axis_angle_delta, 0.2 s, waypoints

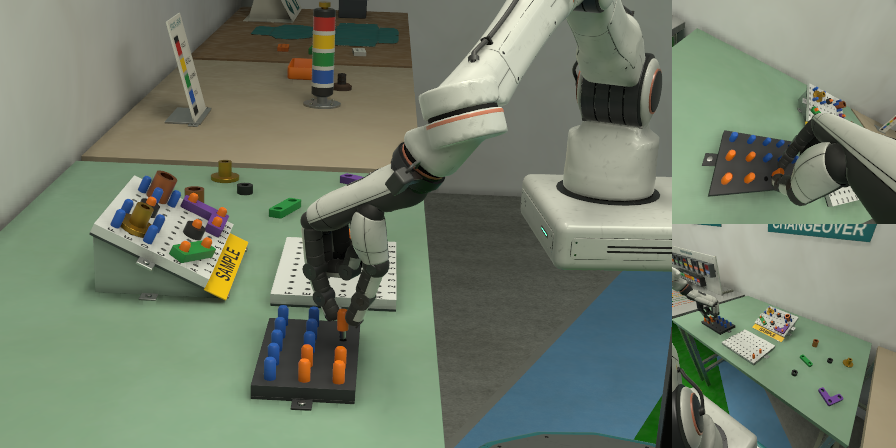R 528 535 75, 0 0 -100, 83 -56 0, 0, tips 21 51 176, 23 82 178, 9 62 99, -14 57 88, -30 56 79. Camera 595 1799 591, -4 -95 -31, -100 3 3

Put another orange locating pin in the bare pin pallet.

position: -0.6 -3.2 2.7; rotation: -0.48 0.76 -0.43 0.1; thumb: 0.1 0.7 -0.3; index: 0.1 -0.8 -0.2; middle: 0.0 0.0 -0.3; ring: 0.0 0.1 -0.4; little: 0.0 0.1 -0.3
